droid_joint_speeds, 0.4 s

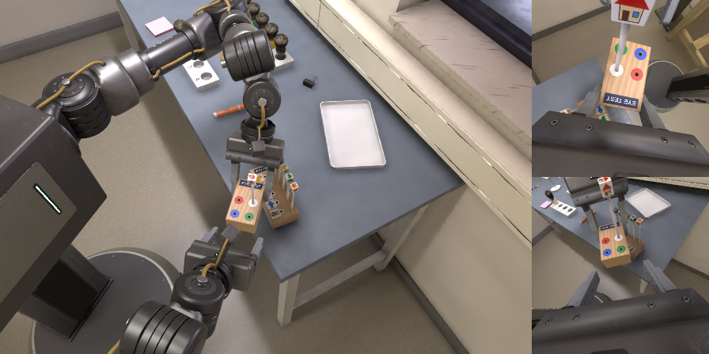R joints 88 5 -74 96 -55 7 -97, 452 179 197, -14 78 -61, 98 18 0, 78. L joints 88 70 -64 127 -78 24 -103, 420 304 162, 11 -51 -85, -98 -21 0, 60. Torso joints 568. Camera 638 -81 892, -23 49 -84, 91 42 0

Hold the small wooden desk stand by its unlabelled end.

[-0.02, 0.01, -0.01, 0.00, 0.01, -0.01, -0.02, 0.29, 0.07, -0.12, -0.14, -0.10, 0.04, -0.02, -0.05, 0.55, 0.011]
